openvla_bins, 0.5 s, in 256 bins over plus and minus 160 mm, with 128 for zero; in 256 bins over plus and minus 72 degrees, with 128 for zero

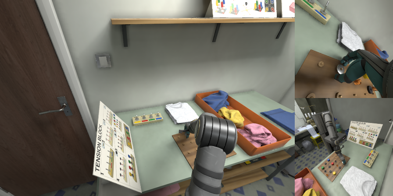R 263 241 823, 0 83 56, 16 -55 82, 36, tips 12 15 104, 20 64 106, 6 64 106. Base. Camera 1482, 0 -83 -56

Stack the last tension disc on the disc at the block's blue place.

128 128 128 128 128 128 28 128 134 128 128 121 128 128 121 128 128 128 128
